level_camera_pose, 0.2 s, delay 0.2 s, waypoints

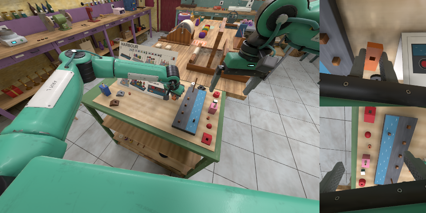R 251 257 297, 0 100 0, -99 0 14, 110. L 100 486 497, 21 94 28, -79 -1 61, 25. Base. Camera 540, 0 76 65, 100 0 0
R563564324500600500401500514110 L525621374521594528421499561025 B500500500

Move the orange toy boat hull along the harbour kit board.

L507616348521594527421500561000
